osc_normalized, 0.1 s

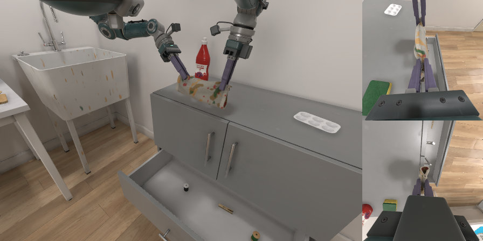R 200 -405 919, -12 12 -99, -99 0 12, 8. L 201 -245 919, -10 -75 -65, -99 -1 15, 7. Camera -300 -614 1114, 67 51 -54, 62 -79 1

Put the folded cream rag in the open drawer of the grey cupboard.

[-0.117, 0.016, -0.045, 0.000, 0.000, 0.000, 0.89, -0.117, 0.023, -0.043, 0.000, 0.000, 0.000, 0.90]
